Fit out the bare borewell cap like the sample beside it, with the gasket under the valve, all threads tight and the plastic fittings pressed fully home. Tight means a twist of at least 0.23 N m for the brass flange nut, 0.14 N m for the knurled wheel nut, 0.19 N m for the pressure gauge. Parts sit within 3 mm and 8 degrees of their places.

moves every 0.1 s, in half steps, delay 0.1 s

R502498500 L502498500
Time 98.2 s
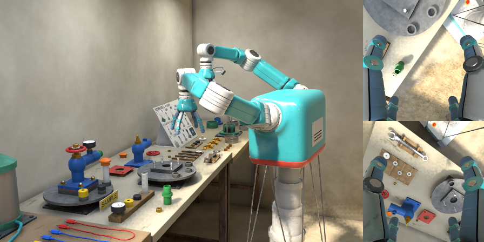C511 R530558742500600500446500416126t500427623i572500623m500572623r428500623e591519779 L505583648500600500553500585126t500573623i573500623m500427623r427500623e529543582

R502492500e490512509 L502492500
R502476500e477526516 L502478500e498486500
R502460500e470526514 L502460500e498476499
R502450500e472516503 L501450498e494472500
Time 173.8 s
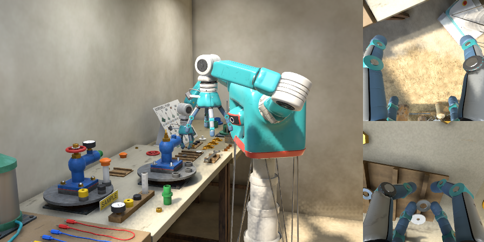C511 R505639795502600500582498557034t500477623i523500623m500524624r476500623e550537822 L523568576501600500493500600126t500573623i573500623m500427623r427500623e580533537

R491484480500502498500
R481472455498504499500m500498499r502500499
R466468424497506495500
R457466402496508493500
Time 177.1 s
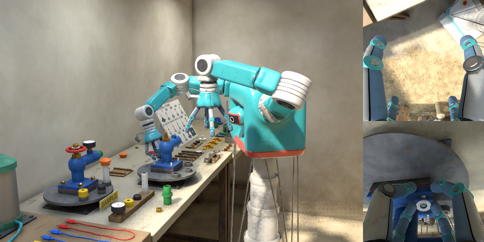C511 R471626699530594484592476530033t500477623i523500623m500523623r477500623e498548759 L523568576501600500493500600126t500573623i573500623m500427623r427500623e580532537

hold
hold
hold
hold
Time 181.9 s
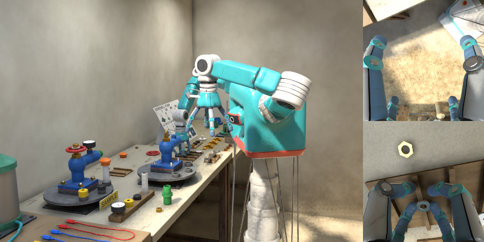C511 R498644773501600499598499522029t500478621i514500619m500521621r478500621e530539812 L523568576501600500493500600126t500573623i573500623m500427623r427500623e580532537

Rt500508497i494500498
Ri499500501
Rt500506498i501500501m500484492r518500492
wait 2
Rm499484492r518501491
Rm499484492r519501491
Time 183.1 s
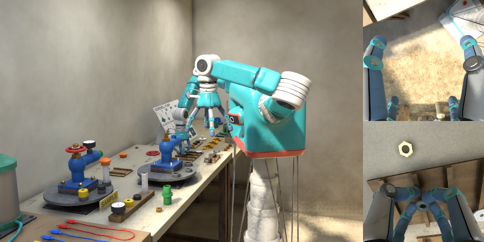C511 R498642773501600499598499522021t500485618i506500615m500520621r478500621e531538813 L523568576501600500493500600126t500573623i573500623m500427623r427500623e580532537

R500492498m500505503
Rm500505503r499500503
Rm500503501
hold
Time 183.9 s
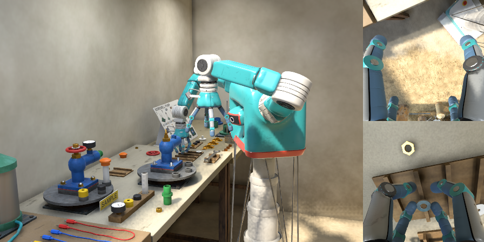C511 R498639773501600499598499522035t500477623i523500623m500525624r476500624e532536813 L523568576501600500493500600126t500573623i573500623m500427623r427500623e580533537

R501440498500496500500m500498499
R505428480500480502500r501500499
R511430460501460504500m500498499
R516444434503438505500m500498500
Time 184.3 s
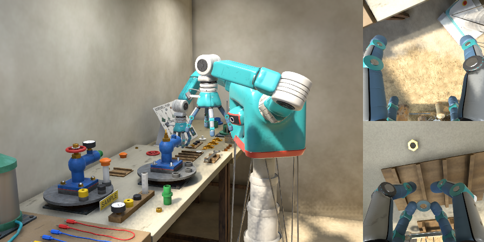C511 R498629771501600499596500528034t500477623i523500623m500524623r476500624e537532815 L523568576501600500493500600126t500573623i573500623m500427623r427500623e580533537

R522460414504420507500e463478466
R524472405506410509500m500498500e448478455
R522478408508404508500e441482447
R521482410508402508500m500498499e439484439
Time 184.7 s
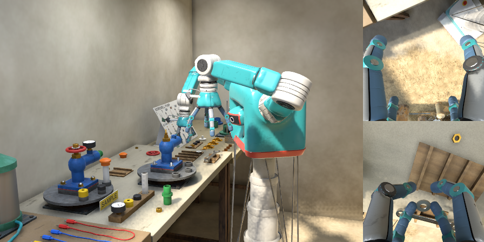C511 R502620755495600501567502574034t500477623i523500623m500524623r476500623e531527809 L523568576501600500493500600126t500573623i573500623m500427623r427500623e580532537

R522484414510400508500r502500499e439482431
R522486416514400507500m500498499e439484421
R521486418516398506500e445482413
R521486418516398506500e451480405
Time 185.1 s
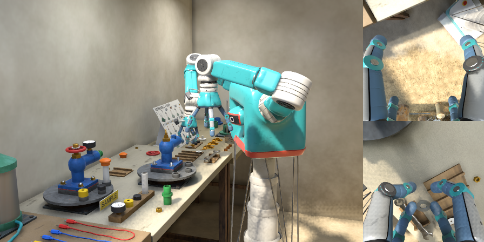C511 R507617734487599504489494599033t500477623i523500623m500523623r476500623e515522789 L523568576501600500493500600126t500573623i573500623m500427623r427500623e580533537

R521486418518400506500e458478397
R521486418520400505500e466478391
R521486418522400505500e478476386
R520486417524402504500r502500500
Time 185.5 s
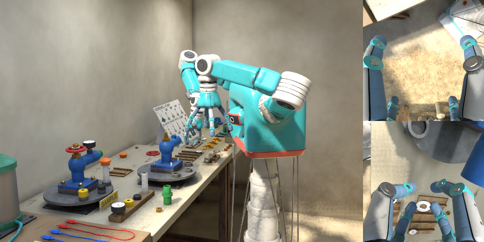C511 R510615718480598505431482570033t500477623i523500623m500523623r476500623e508518771 L523568576501600500493500600126t500573623i573500623m500427623r427500623e580533537

R521486412526404504500
R518486409528408503500r503500500
R514490408528412503500
R502496419523426502500e513498410
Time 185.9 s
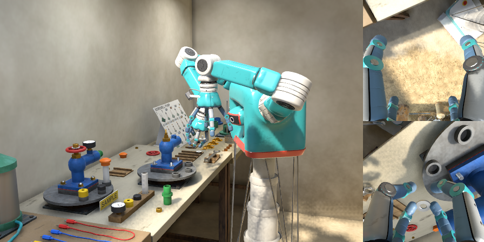C511 R515612697471595507404472494033t500477623i523500623m500523623r476500623e507514741 L523568576501600500493500600126t500573623i573500623m500427623r427500623e580533537

R484506438519440501500m500498500e509506436
R458526471515454500500
R438544501513466501500r503500499
R442550515506480500500
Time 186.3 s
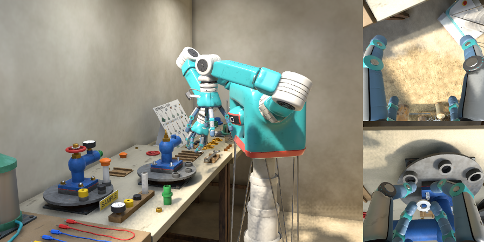C511 R511614686467594508414474456034t500477623i523500623m500524623r477500624e508516732 L523568576500600500493500600126t500573623i573500623m500427623r427500623e580532537

R458542513
R479524507
hold
hold
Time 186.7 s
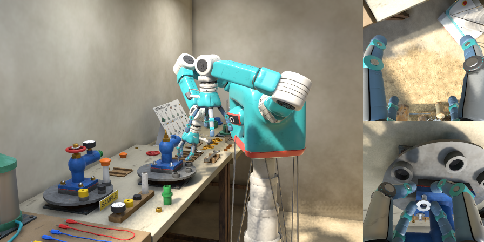C511 R501623688467594508419476447034t500477623i523500623m500524624r477500623e504523735 L523568576501600500493500600126t500573623i573500623m500427623r427500623e580532537

Rm500498499
hold
R496498501
R492500500r502500499
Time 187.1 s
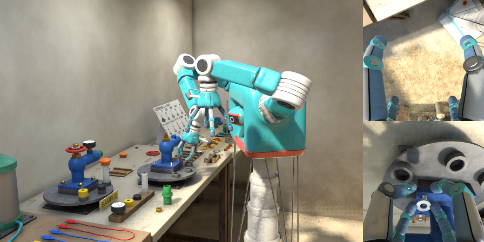C511 R501623689467594508419475447034t500477623i523500623m500523623r477500623e504523734 L523568576501600500493500600126t500573623i573500623m500427623r427500623e580532537

R490500500m500497499r502500498
R490500500
R492502502
R496506501
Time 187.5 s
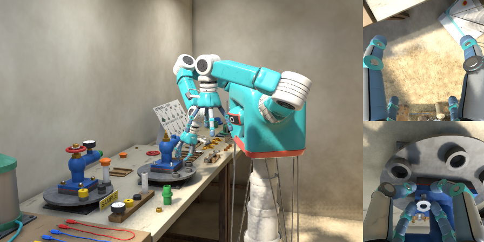C511 R499624689467594508418475448034t500477623i523500623m500523623r477500623e504524735 L523568576501600500493500600126t500573623i573500623m500427623r427500623e580532537

R498508500
R500508500r502500500
R502504500
hold
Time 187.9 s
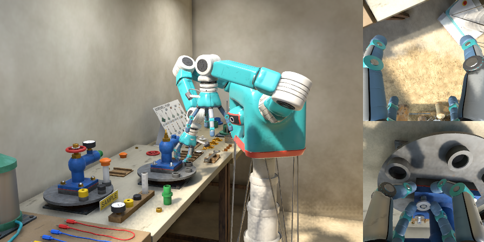C511 R498626689467594508419475447033t500477623i523500623m500523623r477500622e503525735 L523568576501600500493500600126t500573623i573500623m500427623r427500623e580532537

Rm500498499
hold
Rr503500500
hold
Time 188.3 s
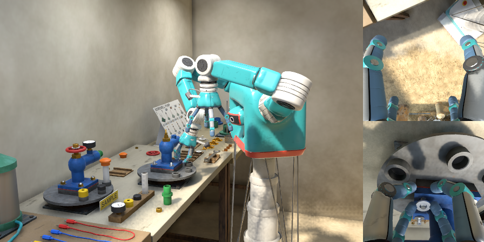C511 R498626689467594508419475448033t500477623i523500623m500523623r476500623e503526735 L523568576501600500493500600126t500573623i573500623m500427623r427500623e580532537

hold
hold
hold
Rt500495500i506500500m500504499r497500499
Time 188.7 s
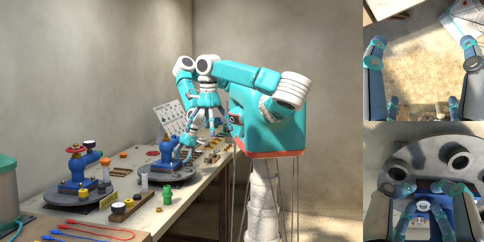C511 R498626689467594508419475448033t500477623i523500623m500523623r477500624e503526735 L523568576501600500493500600126t500573623i573500623m500427623r427500623e580532537

Rm500505499r496500499
Rm500506500r495500499
hold
Rm500502501
